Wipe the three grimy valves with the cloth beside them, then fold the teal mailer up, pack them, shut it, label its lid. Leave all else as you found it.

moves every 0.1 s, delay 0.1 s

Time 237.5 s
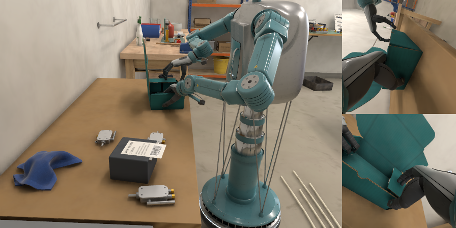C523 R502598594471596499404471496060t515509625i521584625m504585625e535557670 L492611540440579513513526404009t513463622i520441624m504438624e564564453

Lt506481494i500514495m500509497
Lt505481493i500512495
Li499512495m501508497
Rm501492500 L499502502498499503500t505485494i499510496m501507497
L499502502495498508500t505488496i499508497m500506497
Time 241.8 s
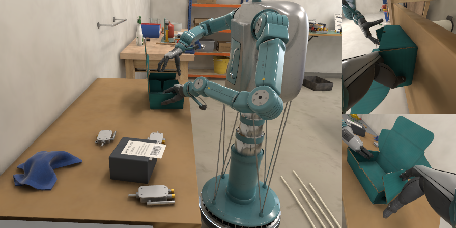C523 R498593607492595470419476446096t515488623i521607624m504607626e558542697 L491608541419558500513518403005t516463623i521445624m504442624e576577460

R495507504494486510500
R494506504494487511500t500501501i501501500m500498500
R495505502495488509500
R495503500496491507500
R494502498497492507500i500499500
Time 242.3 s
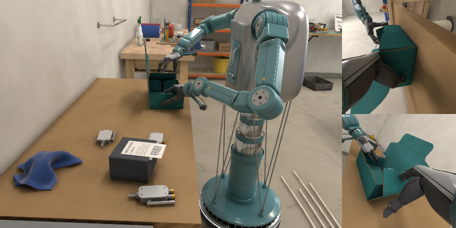C523 R496596608483589458439457433096t515489623i522607624m504605625e557535698 L491608541419558500513518403005t516463623i521445624m504442624e576577460

R493504502497492507500t500502501m500501500
R492504505497490509500i499497501m500499500
R493505504496488510500t500503501i499495502m500496500e482487488
R493505501495486510500t500506502i499492502m500498500e486501489
R492504499495486511500t500514503i500487502m500496500e488507490
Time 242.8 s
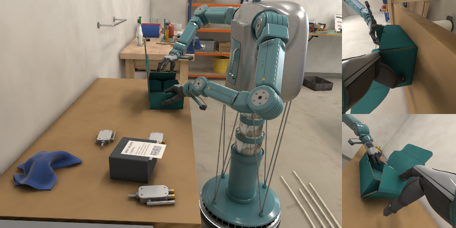C523 R492597609477583449460444427096t515492624i521603625m504602626e545525692 L491608541419558500513518403005t516463623i521445624m504442624e576577460

R492503499495486511500t500524503i500482502m500494500e489510490
R492504499495486511500t501522502i500485501m500493500e490513490
R492502498495486511500t501525499i500484500m500491500e490515489
R493502497495486511500t501512498i500491499m500494500e491516489
R492501497495486511500t501513497i500490499m500493500e491517488
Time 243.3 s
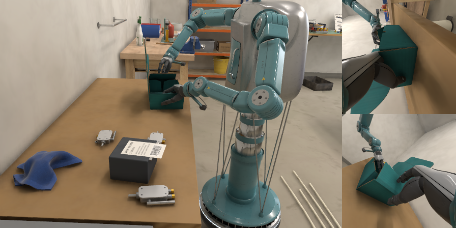C523 R488597608476573436492432427051t516521627i521581627m504593626e540531687 L491608541419558500513518403005t516463623i521445624m504442624e576577460

R493502496495489509500t499490498i501501499m500490500e492516488
R496501495495494505500i501501499m500489500
R499501494495498501500m500491500 Lt501474488m501509496
R500500493495500499500t499490500i500506499m500501500
R500500492495500499500t500495500m500502500
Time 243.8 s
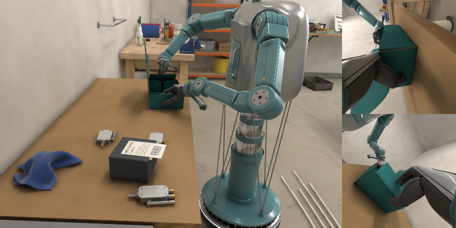C523 R486597605478564426509426433050t515515625i521579625m504580626e537538682 L491608541419558500513518403005t516463623i521445624m504442624e576577461

R500501492495500499500t500496500i500506500m500504500
R500501493495501499500t500501500i500501500m500499500
R500501493495501499500i500499500
R500500492496500500500t500503500i500496500m500496500
R500500491500500500500t501507499i500495500m500498499
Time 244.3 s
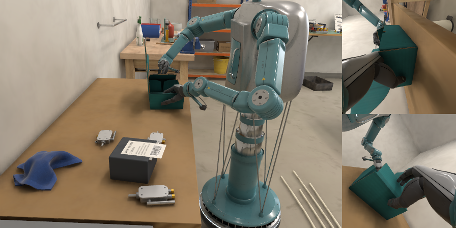C523 R486597601478557421507420440057t515511625i521584625m504582626e536542680 L491608541419558500513518403005t516463623i521445624m505442624e576577461

R501500490505500500500
R501499488510500501500t501507499i500496500m500498499
R501499488513500502500t500506500i500496500m500498500
R501499487515500502500t500506500m500497500
R501500489513500502500i500497500
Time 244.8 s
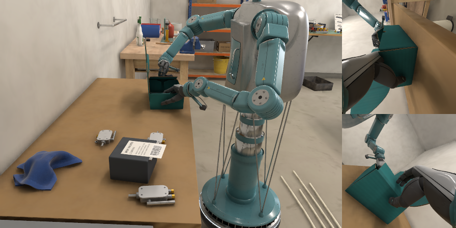C523 R487597596477568430509430429046t515517624i521578625m505579625e535535681 L491608541419558500513518403005t516463623i521445624m505442624e576577461

R501500494508499501500t501506499i500497500m500497500
hold
R500500498500500500500t501505500i500499500m500499500
R500500498499500500500t501504500i500501500m500501500
Rt501503500
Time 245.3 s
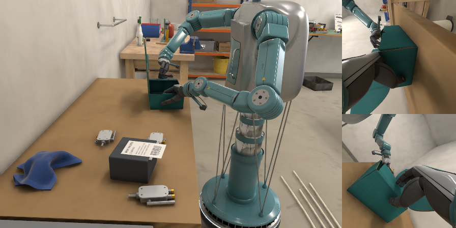C523 R487597595476574437510438422045t514516624i521576625m505576625e534532681 L491608540419558500513518403005t516463623i521445623m505442624e576577460

R501503496504500502500t501503500i500502500m500502500
R501506494510502504500t501501500
R502507493513503506500t501498500i500503500m500503500
R502509493514503506500t502499500
R501509495514502506500
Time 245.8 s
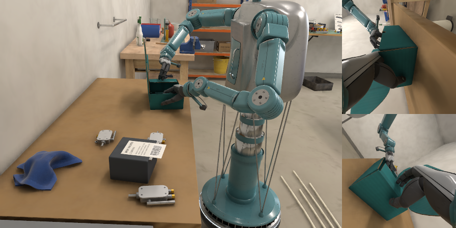C523 R487599593470581449510450414051t513513624i521579625m505579625e534528681 L491608540419558500513518403005t516463623i521445624m505442624e576577461

R500509496514502506500m500499500
R500508496514502507500t501506500i500497500
R500508496514501507500t501508500i500495500
R500509498514501507500
R499510498514501508500m500499500
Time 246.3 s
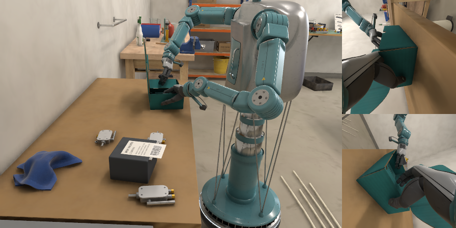C523 R487603593458587474512477403048t514515624i521577625m505579625e531523678 L491608540419558500513518403005t516463623i521445624m505442624e576577461

R499511498513501508500t501508499i500496500m500498500
R499511499513501508500t501509499i500496500m500497500
R499511500512501507500t500510499i500495500m500497500
R499511500510500506500t501510499i500494499m500496500
R499510501508500505500t501511499i500494499m500496500
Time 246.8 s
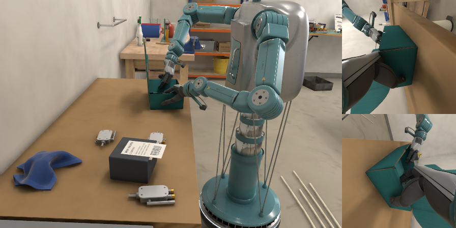C523 R487607593447584493512499401040t514520624i521573625m505575625e527521673 L491608540419558500513518403005t516463623i521445624m505442624e576577461

R499509502508500505500t501512498i500493499m500496500
R498508504510500504500t501513497i500494499m500496499
R496507507512499502500t502513497i500493499m500496499
R496505506509499501500t502512498i500493499m500496499 Lt502474488
Ri500491498m500496499
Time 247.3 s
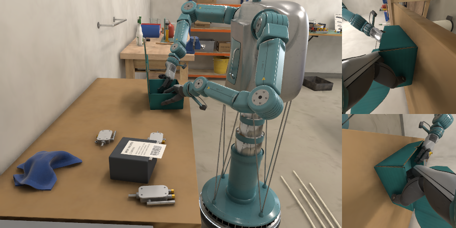C523 R486610595441581506513517402025t514529623i521569624m505569624e524517666 L491608540419558500513518403005t516463623i521445624m505442624e576577461

R498504504502501500500t501510498i500489498m500497500
R498505504501501499500t501511497i500488497
R498505503496501499500i500487497m500499500
R497504504490501498500t501513497m500499500
R498504505486500497500t501516495i500485496m500496499
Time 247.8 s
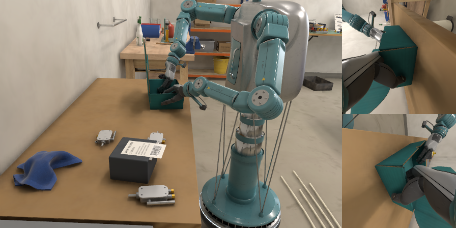C523 R486610596442581503512512401022t514530623i521568624m505566624e526520670 L491608541419558500514518403005t516463623i521445624m505442624e576577461

R498504504484500497500t502517495i500485496
R498504503484500498500t503517495i500483496m500495499
R498504504484500498500t504518494i500483495m500495498
R498503503484500497500t504519494i499482494m500494498
R498503503485500497500t505520494i499481494m500493498
